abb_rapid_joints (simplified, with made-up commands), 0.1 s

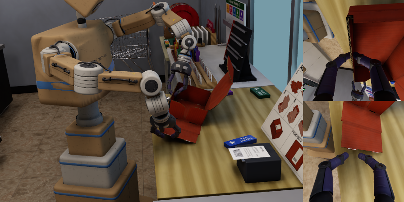R joints 91 45 -96 66 -69 38 112, 459 -276 47, -4 62 -79, 100 7 0, 23, tips 0 -21 146, 0 19 146. L joints 112 9 -118 76 -51 45 -6, 414 53 98, -25 -36 -90, 96 6 -29, 0, tips 0 4 145, 0 -8 146. Torso joints 425. Base. Camera 807 -1560 669, -28 90 -34, 96 27 -7
T_ROB_R: MoveAbsJ [90.7,45.1,-96.1,66.1,-69.1,37.7,111.8], v10, fine, tool0;
T_ROB_R: g_MoveTo 23.4;
T_ROB_R: Set_thumb [0.0,-20.6,146.3];
T_ROB_R: Set_index [0.0,19.4,146.2];
T_ROB_L: MoveAbsJ [111.6,8.8,-117.9,75.7,-51.1,44.8,-5.6], v10, fine, tool0;
T_ROB_L: g_MoveTo 0.0;
T_ROB_L: Set_thumb [0.0,4.4,144.7];
T_ROB_L: Set_index [0.0,-8.0,145.7];
Set_torso [425.1];
Set_base [0.0,0.0,0.0];

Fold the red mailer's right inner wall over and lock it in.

T_ROB_R: MoveAbsJ [90.1,45.1,-95.9,66.3,-68.6,37.3,111.9], v30, fine, tool0;
T_ROB_R: g_MoveTo 21.8;
T_ROB_R: Set_thumb [0.0,-17.6,146.3];
T_ROB_R: Set_index [0.0,17.6,146.8];
T_ROB_L: MoveAbsJ [111.6,8.8,-117.9,75.7,-51.0,44.8,-5.6], v10, fine, tool0;
T_ROB_L: g_MoveTo 0.2;
T_ROB_L: Set_thumb [0.0,-23.6,125.6];
T_ROB_L: Set_index [0.0,32.7,114.6];
